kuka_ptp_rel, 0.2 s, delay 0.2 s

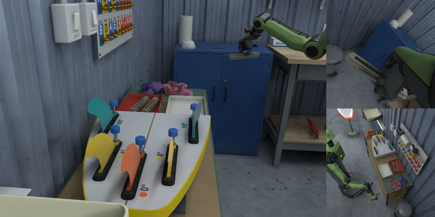R joints 35 26 79 -82 27, 626 -421 189, -1 -8 -100, 80 -60 5, 6, tips 18 32 106, 18 61 108, 6 44 63, -10 42 56. Torso joints 778. Base. Camera 101 1131 485, 52 -77 -36, -82 -57 1

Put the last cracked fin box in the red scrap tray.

PTP_REL {A1 -0.25, A2 0.11, A3 0.80, A4 -0.46, A5 0.16}
GRIP(0.0)
SET_base({forward 22.3, left 0.9, turn_left 4.65})
